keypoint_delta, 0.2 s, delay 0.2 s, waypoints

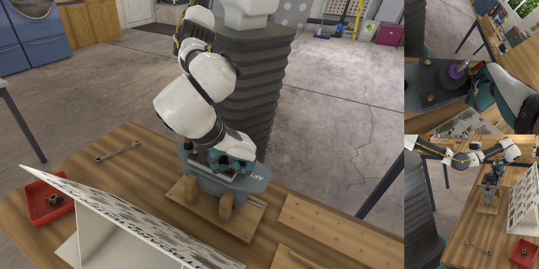R 67 370 350, 0 100 1, 95 0 30, 3, tips 18 32 106, 18 58 108, 7 43 74, -10 40 66, -21 39 60. Base. Camera 562, 1 61 79, 100 -1 0

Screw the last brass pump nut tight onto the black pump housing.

R497500501502501511494501485t502517492i503486491m500500495r500500495l501502495 B500500500
